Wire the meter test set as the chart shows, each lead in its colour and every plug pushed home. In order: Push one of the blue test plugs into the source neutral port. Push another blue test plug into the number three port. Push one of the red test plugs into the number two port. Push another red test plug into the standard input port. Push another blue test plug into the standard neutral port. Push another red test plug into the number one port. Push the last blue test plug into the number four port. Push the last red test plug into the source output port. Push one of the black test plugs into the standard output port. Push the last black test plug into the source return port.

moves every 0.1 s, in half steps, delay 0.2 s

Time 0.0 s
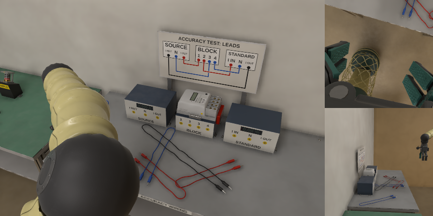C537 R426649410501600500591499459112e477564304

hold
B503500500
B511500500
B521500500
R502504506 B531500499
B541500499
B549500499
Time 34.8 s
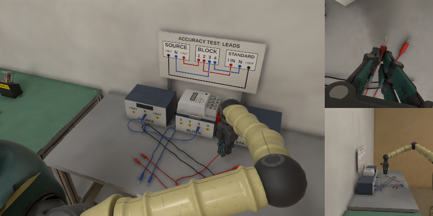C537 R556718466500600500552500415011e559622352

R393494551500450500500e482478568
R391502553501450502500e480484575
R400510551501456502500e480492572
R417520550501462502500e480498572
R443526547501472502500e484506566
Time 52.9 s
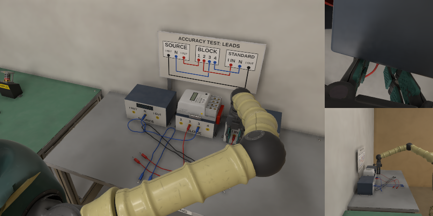C537 R574721485500600500593500464034e557627370

R467458478500462500500
R452464474500444500500e506496462
R438474470498428501500e507502461
R424484468498416501500e507504464
R412492465500410500500e507504464
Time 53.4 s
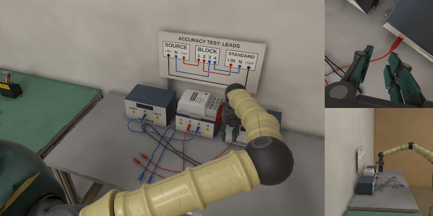C537 R563712478500600501600500506034e558624361

R403498462500412500500e507506467
R398500458498410501500e506510472
R397502459500410503500
R398502461500410503500
R397502459498410501500e503504488
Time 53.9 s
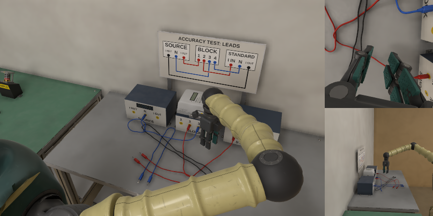C537 R540711468501600500567499574034e560625353

R397502459498410501500e502506493
R397504459500410503500e500502497
R399504460500410503500e500500503
R399504460498410501500e499498511
R401504461498410501500e498496517
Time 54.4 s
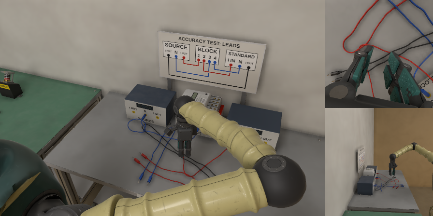C537 R510712456501600500478500598034e560626350

R403512462500412503500e497498522
R409524465500412503500e496500534
R425536473500422503500e497506538
R441548477500436503500e497514538
R459552484500454503500e499518534
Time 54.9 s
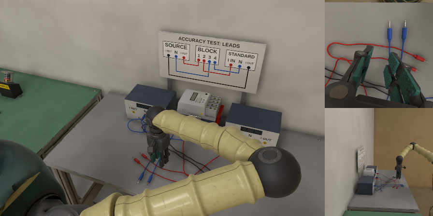C537 R485717446501600500414501551034e559626357

R477548490500472500500
R489538496500486500500
R496522498
R499512498
R500504500501500502500
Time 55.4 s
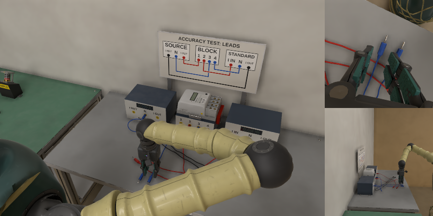C537 R479729443501600500404501527034e559629364

hold
hold
R498500501500500500493
R498506501500506500500
R498514501500512500500
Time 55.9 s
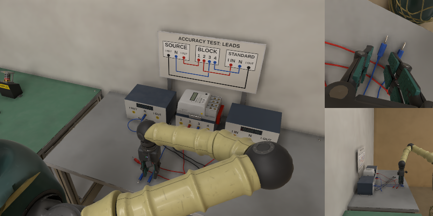C537 R479729444500600500404500527034e559629364

R498520501499510498500
R497520500
R497516500500502500500
R499512498
R500510500e503512500
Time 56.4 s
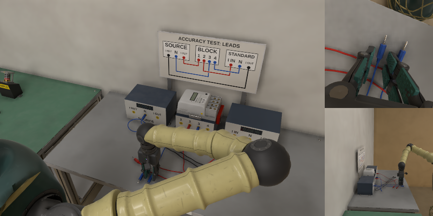C537 R479734444500600500406500533027e559630366

R500508500
hold
hold
R500504500498500501490
R500500500498500501490
